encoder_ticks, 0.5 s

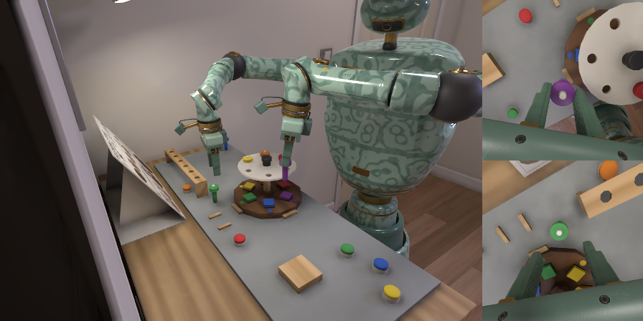R joints 113 42 -111 84 131 -96 93, 561 -272 139, -1 0 -100, -42 -91 0, 54. L joints 110 6 -89 86 128 -103 -122, 488 -54 212, 9 -11 -99, -81 -59 0, 30. Torso joints 285. Base. Camera 1019 376 550, -59 -67 -45, -73 68 -5
3338,2528,788,3007,3541,953,3108,54,3296,2121,1036,3022,3508,873,658,30,285,0,0,2048

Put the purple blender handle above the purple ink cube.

3287,2517,791,2980,3486,997,3076,54,3338,2041,1032,3087,3527,897,791,20,285,0,0,2048
